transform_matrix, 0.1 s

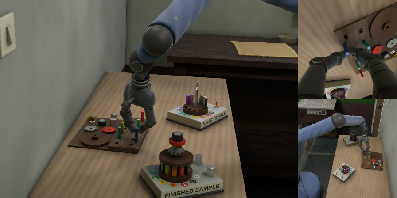R 854 73 76, 3 -32 -95, 83 -52 20, 16, tips 0 -13 177, 15 11 179, -15 39 178. Base. Camera 789 1602 718, 2 -94 -33, -100 -3 4
matrix: 0.554 0.832 0.028 0.854 0.795 -0.518 -0.316 0.073 -0.248 0.197 -0.948 0.076; gripper: 0.016; thumb: 0.000 -0.013 0.177; index: 0.015 0.011 0.179; middle: -0.015 0.039 0.178
base: 0.000 0.000 0.000

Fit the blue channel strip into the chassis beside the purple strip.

matrix: 0.554 0.832 0.028 0.854 0.795 -0.518 -0.316 0.073 -0.248 0.197 -0.948 0.081; gripper: 0.001; thumb: 0.000 -0.010 0.175; index: 0.015 0.006 0.177
